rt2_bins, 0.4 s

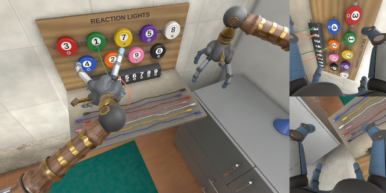R 674 -368 234, 1 1 -100, 98 20 1, 179, tips 0 -98 179, 101 0 179, 0 101 179, -101 0 179. L 732 157 295, 95 -2 -30, 22 73 65, 182, tips 0 101 179, 146 0 158, 0 -101 179, -146 0 158. Base. Camera 169 184 821, 60 -24 -77, -33 -94 4

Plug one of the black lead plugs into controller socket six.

0 126 153 129 139 114 173 52 128 133 128 117 128 128 128 117 128 139 128 128 124 144 117 86 157 119 51 128 122 128 128 128 128 128 139 128 128 128 128 128 128 128
